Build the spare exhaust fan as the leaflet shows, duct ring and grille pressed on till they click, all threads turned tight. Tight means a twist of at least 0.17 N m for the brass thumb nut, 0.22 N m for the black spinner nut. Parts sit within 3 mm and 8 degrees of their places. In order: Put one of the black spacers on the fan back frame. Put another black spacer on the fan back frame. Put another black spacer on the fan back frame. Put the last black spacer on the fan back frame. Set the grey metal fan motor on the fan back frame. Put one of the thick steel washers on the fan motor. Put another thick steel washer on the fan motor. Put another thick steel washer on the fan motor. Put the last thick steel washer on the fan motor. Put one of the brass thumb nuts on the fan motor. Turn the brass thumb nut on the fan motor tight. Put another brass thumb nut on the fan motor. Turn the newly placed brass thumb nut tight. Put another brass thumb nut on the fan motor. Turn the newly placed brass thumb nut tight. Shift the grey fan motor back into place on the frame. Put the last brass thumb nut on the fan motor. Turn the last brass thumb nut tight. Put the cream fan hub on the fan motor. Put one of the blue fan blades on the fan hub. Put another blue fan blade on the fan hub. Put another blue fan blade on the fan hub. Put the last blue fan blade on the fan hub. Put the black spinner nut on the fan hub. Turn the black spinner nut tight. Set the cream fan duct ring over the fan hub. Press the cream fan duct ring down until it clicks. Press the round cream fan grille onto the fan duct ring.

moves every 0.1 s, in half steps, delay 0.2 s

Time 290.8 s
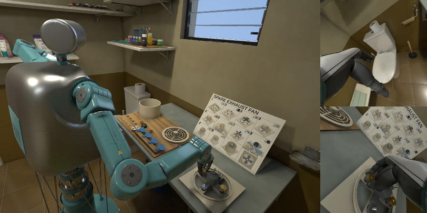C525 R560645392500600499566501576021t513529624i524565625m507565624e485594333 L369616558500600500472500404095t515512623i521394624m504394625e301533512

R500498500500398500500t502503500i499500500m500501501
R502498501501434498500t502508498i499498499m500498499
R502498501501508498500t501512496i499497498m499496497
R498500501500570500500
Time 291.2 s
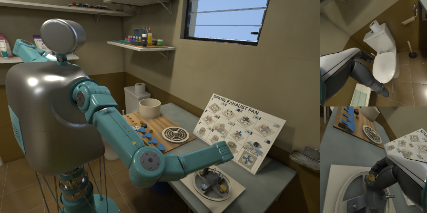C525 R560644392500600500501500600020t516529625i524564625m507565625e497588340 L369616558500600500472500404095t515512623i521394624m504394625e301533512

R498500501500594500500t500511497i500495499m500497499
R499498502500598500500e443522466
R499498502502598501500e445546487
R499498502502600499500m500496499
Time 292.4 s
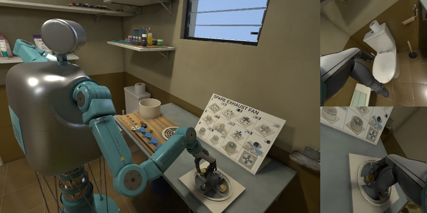C525 R560644392500600500599500486021t513528624i524565625m507564624e483608345 L369617558500600500472500404095t515512623i521394624m504394625e301533512

Ri500499500
R502500501500476500500t501502499
R500500500500436500500
R501500498500408500500
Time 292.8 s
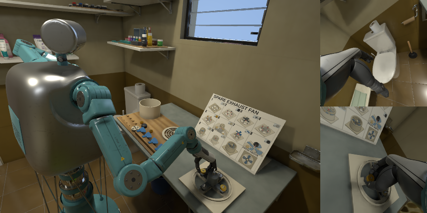C525 R560644392500600500599500487022t513528624i524564625m507565624e484608345 L369617558500600500472500404095t515512623i521394624m504394625e301533512

R501500498502398501500m500499500
R500500500502398501500t500502500
R500498500502402499500
R502498501502404499500e539460502
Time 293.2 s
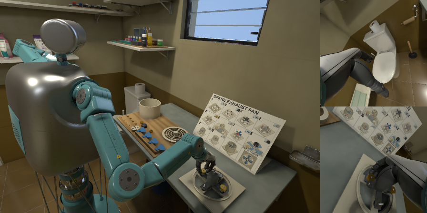C525 R560645392499600499587501550021t514529623i524565625m507564624e483599335 L369616558500600500472500404095t515512623i521394624m504394625e301533512

R502500501502402501500
R501500502500402500500t501498500i500502500m500498501
R500498500500402500500t502503500i499500500m500500501
R500498500500432500500t501509498i499497499m500498499
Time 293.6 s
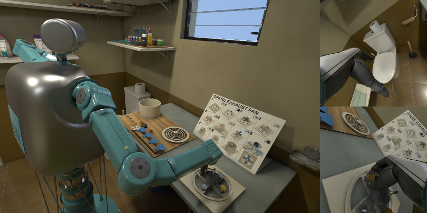C525 R560645392500600500534500594020t514529624i524565625m507564624e491590334 L369616558500600500472500404095t515512623i521394624m504394625e301533512

R502498501500504500500t501513497i499494499m499496498
R500500500500566500500
R498500499500594500500
R500500500501598498500t501512497m500496499e439528465
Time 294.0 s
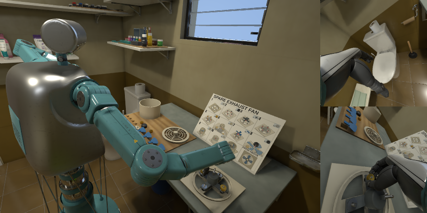C525 R560645392500600499511501599018t516530624i523563624m506563624e499587340 L370616558500600500472500404095t515512623i521394624m504394625e301533512

R502500501501596498500e444546485
R502500501501598498500i499496499m500495499
R502500501500600500500
R502500501500602500500t501509498m500496499
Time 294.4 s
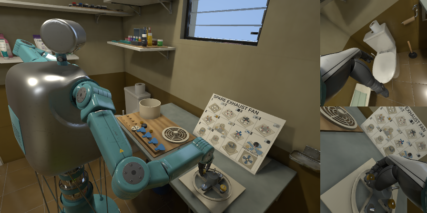C525 R560645392500600499572501569018t515531624i523563625m506564625e487592333 L369616558500600500472500404095t515512623i521394624m504394625e301533512

R502500499501604498500t501503499i500499499m500499499e496564553
R502500499501596498500t501500500i500501500m500501500
R502498501500562500500t501499500i500502500m500502500
Rt501499500i500502500
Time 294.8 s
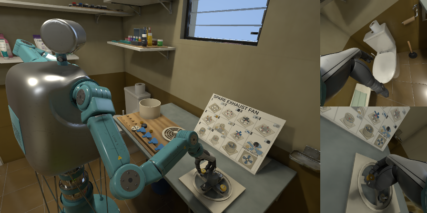C525 R560644392500600500600500504019t514530624i523563624m506563625e483603339 L369617558500600500472500404095t515512623i521394624m504394625e301533512

R501502498498504499500m500502500
R501502498i500499500
Ri500499500
Rt501501499
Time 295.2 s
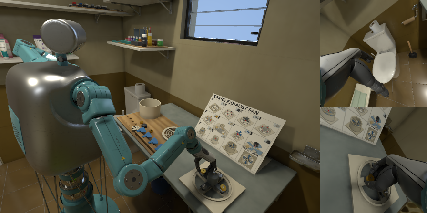C525 R560644393501600500599499485023t514528624i523566624m506565625e484608344 L369616558500600500472500404095t515512623i521394624m504394625e301533512

R501502498499478502500
R501502498499440502500t501502499
R500500500500410500500
R500500500502398501500t500502500
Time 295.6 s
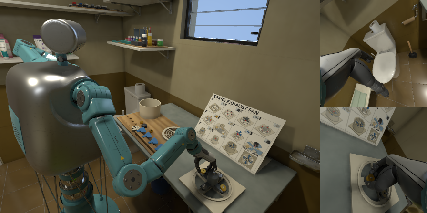C525 R560645392500600499600500497022t515528624i523564624m506566625e484607343 L369617558500600500472500404095t515512623i521394624m504394625e301533512

R500500500502398501500
R502498501502402501500
R502498501502402501500t499501500
R502498501502402501500e542476520
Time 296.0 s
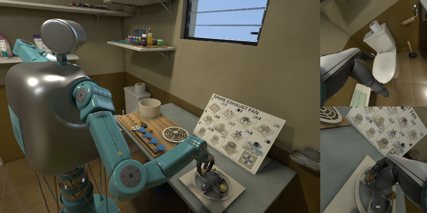C525 R560645392499600499578501563021t516529624i524565625m506566625e485594333 L369616558500600500472500404095t515512623i521394624m504394625e301533512

R502498501502404499500t499498501i500498501m500497501
R499498502502404501500m500496501
R499498502502414501500i500497500m500496500
R500500500502448501500t500499500i500501500m500494500
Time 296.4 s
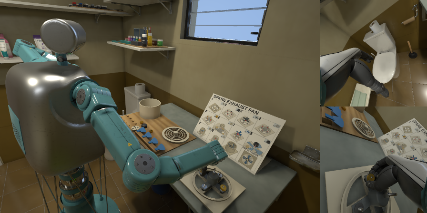C525 R560645392500600500519500598022t515528624i524565625m506565625e494588336 L369616558500600500472500404095t515512623i521394624m504394625e301533512

R500502500500480500500t501507498i500496499m500497498
Rt502518495i499492498m500493497
Rt502527491i498487496m499489494
Rt502524492
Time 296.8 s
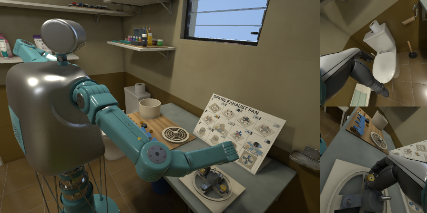C525 R560645393500600500487500599018t515529624i524563625m506561625e502587344 L369616558500600500472500404095t515512623i521394624m504394625e301533512

hold
Ri498488496
Rt501519493i499490496m501491496
Rt501517494i499491497m501492497
R498500501
Rt501518494
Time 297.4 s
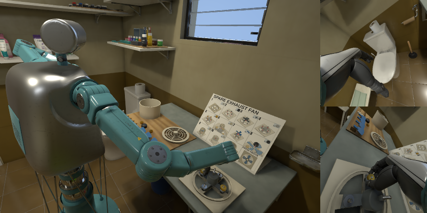C525 R560645393500600500487500599015t515531624i524562625m506561625e502587344 L369616558500600500472500404095t515512623i521394624m504394625e301533512

Rt502521493i498491497m500491496
Rt502524491i498489496m499489495
Rt502526490i497488496m499488495
hold
R498502501500516500500
R499504502500540500500
R500504500500554500500
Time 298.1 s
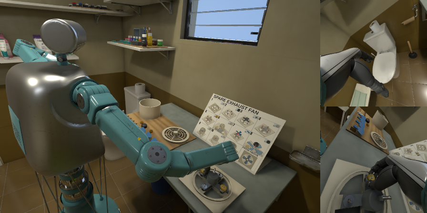C525 R560645393500600500487500599015t515531624i523561625m505560625e502587343 L369616558500600500472500404095t515512623i521394624m504394625e301533512

R500504500500560500500
R500504500500546500500
R502504501502522501500
R502504501t507526490
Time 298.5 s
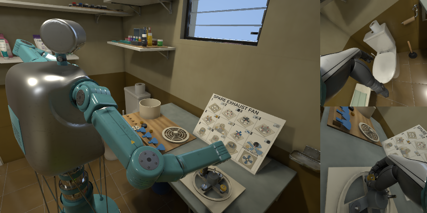C525 R560645393500600500521500598015t513531624i523561625m505560625e495587337 L369616558500600500472500404095t515512623i521394624m504394625e301533512

hold
hold
R502504501498530499500
R502506501498560499500
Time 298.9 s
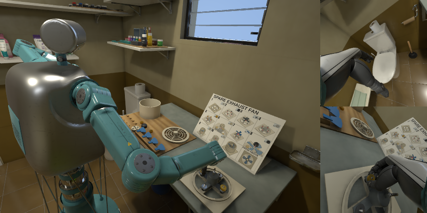C525 R560645393500600500530500595015t513531624i523561625m505560625e494587335 L369616558500600500472500404095t515512623i521394624m504394625e301533512

R500506500500574500500
R500504500502570501500
R502504501500544500500
R502504499501518498500t509526490
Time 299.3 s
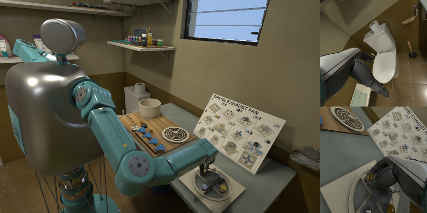C525 R560645393500600499559501580015t512531624i523561625m505560625e489587332 L369616558500600500472500404095t515512623i521394624m504394625e301533512

hold
hold
R500504500499534502500
R500504500499566502500
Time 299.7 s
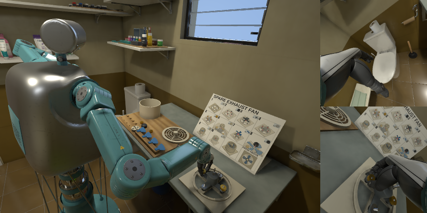C525 R560645393501600500574500568015t512531624i523560625m506561625e487588331 L369617558500600500472500404095t515512623i521394624m504394625e301533512

R500504500500582500500
R501504498500578500500t511526490i498488495m500488494
R501504498500552500500
R500502500500522500500
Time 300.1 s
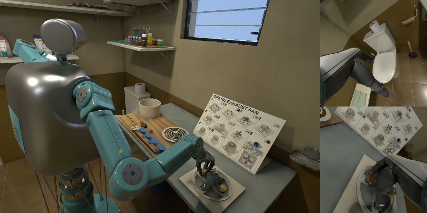C525 R560645393500600500593500537014t510531623i524561625m506561625e485594333 L369616558500600500472500404095t515512623i521394624m504394625e301533512

Rt514526490
hold
hold
R500502500500532500500t516526490i497487495
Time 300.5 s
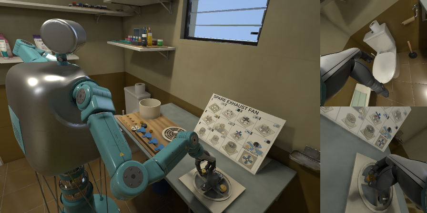C525 R560645392500600500599500515014t510532623i524560624m506561625e485598335 L369616558500600500472500404095t515512623i521394624m504394625e301533512

R500502500500558500500
R499502502500548500500
hold
Rt516525489i497485494m499491496
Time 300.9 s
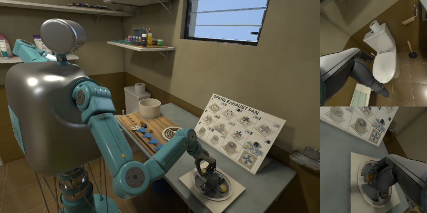C525 R560645392500600500600500491013t511533623i524561625m506558624e486601339 L369616558500600500472500404095t515512623i521394624m504394625e301533512

hold
Rt518526489
Rt510513496i498492497m500495498
Rt500500501i500500501m501500500
Rt500499500i500501500m500501500
Rt501499500i500502500m500501500
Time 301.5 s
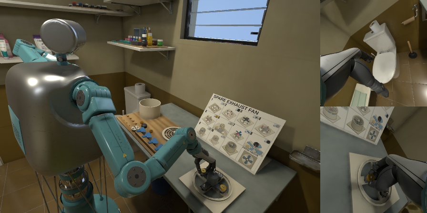C525 R560645392500600499599500488013t510532623i524562625m506559624e486602340 L369616558500600500472500404095t515512623i521394624m504394625e301533512

Rt502498500i500502500m500502500
Rt502498500i500503500m500503500
Rt501497500m500503500
Rt501498500m500502500
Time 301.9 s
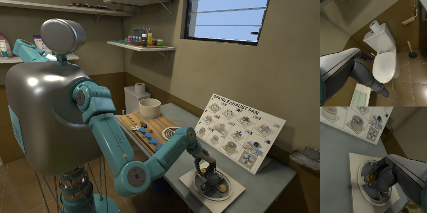C525 R560645392500600500599500487018t509529623i525564625m506561624e486602341 L369616558500600500472500404095t515512623i521394624m504394625e301533512

R502498501500478500500i500499500m500502500
R500496500500440500500
R500494500500410500500
R500496500500400500500t502500500i500501500
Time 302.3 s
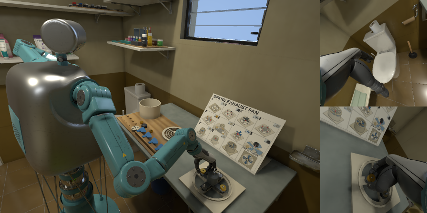C525 R560645393500600500600500498023t510527623i525565625m506565624e486602340 L369617558500600500472500404095t515512623i521394624m504394625e301533512

R500498500502402501500t503500501m500501501
R502498501502406501500e524446486
R502498501502410499500
R502498501502412499500
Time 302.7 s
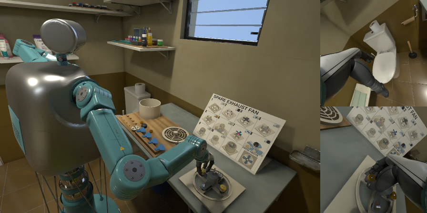C525 R559645393499600499578501563024t513527624i525566625m506566625e487589331 L369616558500600500472500404095t515512623i521394624m504394625e301533512

R502498501500410500500t502503500i499498500m500498500
R502498501500412500500t502505500i499496500m500495500
R499498502502416501500
R499498502502436501500t500499500i500496500m500495500
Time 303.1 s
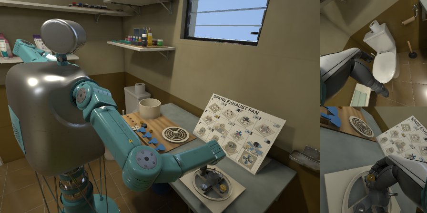C525 R560645393500600499524501597022t514528624i524565625m506565625e495584334 L369616558500600500472500404095t515512623i521394624m504394625e301533512

R500500500500466500500i500496500m500501500
R500502500t499503499i500501500m500499499
Rt500515496i499496498m500495497
Rt502525492i498491496m500489495
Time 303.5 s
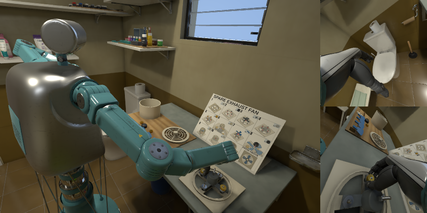C525 R560645393500600500487500599020t516527625i524562626m506562626e503583342 L369616558500600500472500404095t515512623i521394624m504394625e301533512

Rt503530489i498487495m499486494
Rt503526491i498489496m499488495
R499500502500504500500t502520494i499491498m499491497
R499504502500524500500t502523492i499490497m500490496
R499506502500546500500t503526490i498489496m500488495
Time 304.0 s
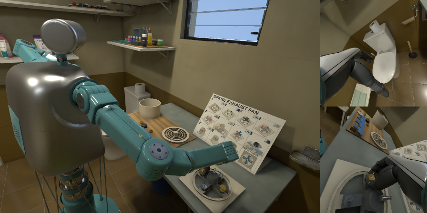C525 R560645393500600500487500599016t516530624i523561625m506561625e503584343 L369616558500600500472500404095t515512623i521394624m504394625e301533512

R500506500500558500500t503529488i498488495m500487494
R502504501501558498500i498490496
R502504501501538498500t505529489i498491497
Rt507528489m498485493
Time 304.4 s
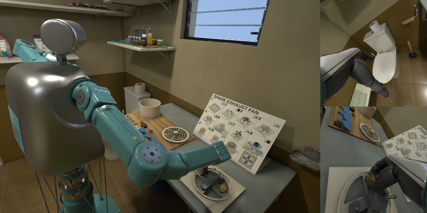C525 R559645393500600500519500598015t513531624i524559624m507562625e498583337 L369616558500600500472500404095t515512623i521394624m504394625e301533512

hold
Rt510529489
R504502499
R504502499500512500500
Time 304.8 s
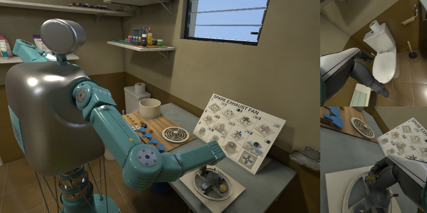C525 R559645393500600500530500596015t511531624i524558624m506562625e495582334 L369616558500600500472500404095t515512623i521394624m504394625e301533512

R504504499500534500500
R502504499500548500500
R504504499500554500500t511528488i498490496m500486494
R504502499500544500500
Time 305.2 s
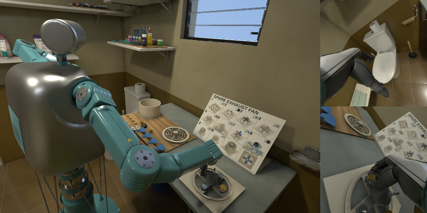C525 R559645393500600500543500590014t512531624i524559624m505562625e494582333 L369616558500600500472500404095t515512623i521394624m504394625e301533512

R504502499
Rt514528489
hold
hold
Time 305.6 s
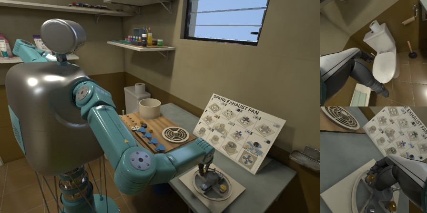C525 R559645393500600500562500578013t511532624i525558624m506562625e491582330 L369616558500600500472500404095t515512623i521394624m504394625e301533512

R504500499501494498500t515526490i497492497
R504500499501486498500t512519494i498494498m500490496
R504498499500482500500t504507499i499498500m500496499
R504496501500482500500t498500500i500500499m500501500
R504498501500488500500t498499500i500501500m500501500
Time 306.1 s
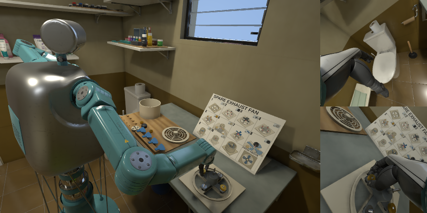C525 R559645393500600500556500583014t513531624i525559624m506562625e491582330 L369616558500600500472500404095t515512623i521394624m504394625e301533512

R502496501t499499499i500502499m500502499
R502486499t499499499i500502500m500503500
R501470498t500496499i500506500m500506500
R501448498498502499500t503496500i500507501m500504500
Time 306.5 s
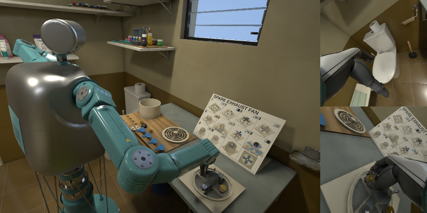C525 R560644393500600500550500586020t511528624i525561624m506564625e492582331 L369616558500600500472500404095t515512623i521394624m504394625e301533512

R504432493498506499500i499505501
R517434476500520500500t503499501
R533446453500536500500
R552468429500554500500t501501500i499500500e492492492
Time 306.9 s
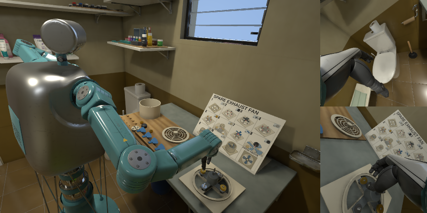C525 R561633392501600500553500585029t513524624i525568625m506568625e491580330 L369616558500600500472500404095t515512623i521394624m504394625e301533512

R561492417500564500500t501501500
R553516425500558500500
R542530443500544500500
R525536467500526500500
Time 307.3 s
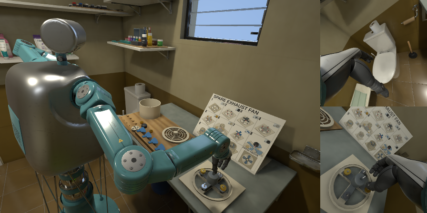C525 R571628377500600500582500558028t515525624i524568625m506568625e489579328 L369616558500600500472500404095t515512623i521394624m504394625e301533512

R510534486
R501524496498502499500
R500514500
hold
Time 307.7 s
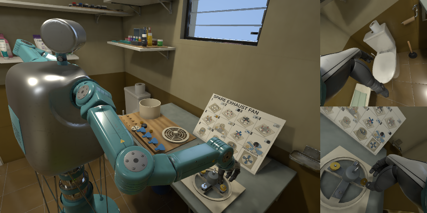C525 R576634371500600500590500544028t515525624i524568625m506568625e490580329 L369616558500600500472500404095t515512623i521394624m504394625e301533512

hold
hold
R500512500
R500522500t500501500i500499500m501499500
R500530500t501505499m500499500
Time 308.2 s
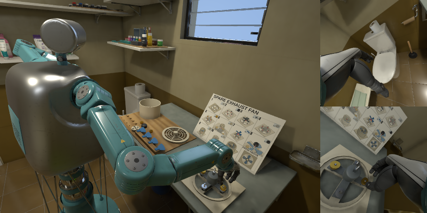C525 R576635371500600500590500544028t515525624i524568625m506568625e490580329 L369616558500600500472500404095t515512623i521394624m504394625e301533512

R498534499t500501500e502500501
R501530498t501505499i500498500m500498500
R500524500t500498500i500501500m500501500
R500514500t500499500i500500501m500500501
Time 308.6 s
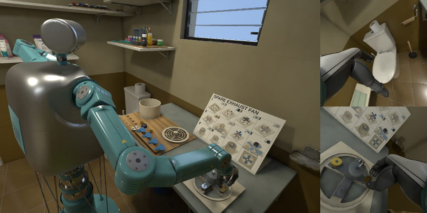C525 R576641371500600500590500544025t515528624i524567625m506567625e490581330 L369617558500600500472500404095t515512623i521394624m504394625e301533512

hold
hold
hold
Ri500500499
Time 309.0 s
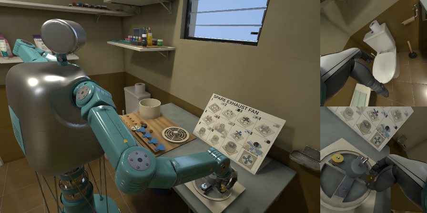C525 R576645371500600500590500544026t515527624i524567626m506567626e491581330 L369616558500600500472500404095t515512623i521394624m504394625e301533512

R500500500500484500500
R500500500500454500500
R500500500500430500500
R500500500500420500500
R501500502501420498500t500503500i500496500m500495499
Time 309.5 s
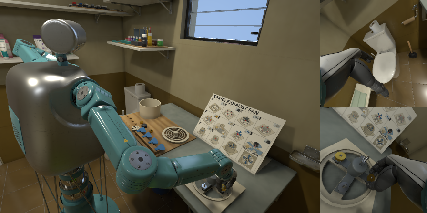C525 R575645371500600500582501557025t515527624i524567625m506567626e492581331 L369616558500600500472500404095t515512623i521394624m504394625e301533512

R501498502502430499500m500494499
R500500500500442500500t500503500i500496500
R500498500500452500500t500498500i500496500m500495500
R500500500500470500500i500496500m500501500
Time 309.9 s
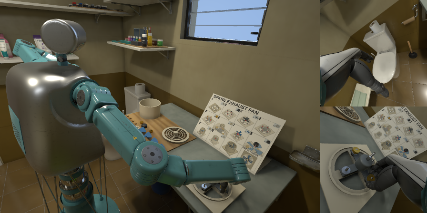C525 R576645371500600500541500591021t515528624i524564625m506563625e500583339 L369616558500600500472500404095t515512623i521394624m504394625e301533512

R500502500t500506499i500498499m500498499
R498502499498498499500t501517496i499494498m500494497
Rt502521494i498492497m500491496
Ri498491497
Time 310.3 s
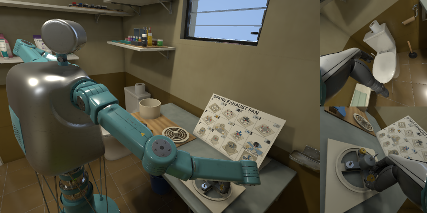C525 R576645371500600501519499598020t515527624i524562625m506562625e506583346 L369617558500600500472500404095t515512623i521394624m504394625e301533512

Rt502520493i498489496m499490496
Rt502521493
R499502502500514500500
R502504501500536500500e468506465
